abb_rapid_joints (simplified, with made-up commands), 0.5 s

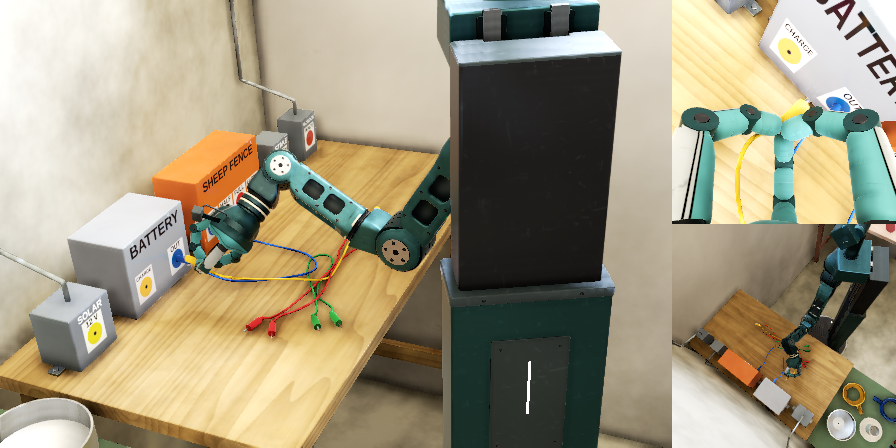R joints -62 24 96 49 -91 66, 242 537 97, 15 70 -70, 99 -16 6, 3, tips 0 -11 136, 6 3 133, -10 6 137. Torso joints 621. Base. Camera -1239 268 983, 87 0 -49, -3 -100 -6
MoveAbsJ [-61.8,23.8,96.4,49.1,-90.9,66.4], v10, fine, tool0;
g_MoveTo 2.8;
Set_thumb [0.0,-11.1,136.4];
Set_index [5.6,3.3,132.7];
Set_middle [-9.9,5.7,136.8];
Set_torso [621.4];
Set_base [0.0,0.0,0.0];

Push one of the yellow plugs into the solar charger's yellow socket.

MoveAbsJ [-77.7,29.7,83.2,40.6,-78.8,70.7], v300, fine, tool0;
g_MoveTo 0.0;
Set_thumb [0.0,-5.7,132.7];
Set_index [3.1,1.8,132.2];
Set_middle [-1.4,1.2,131.3];
Set_base [0.1,0.0,0.0];
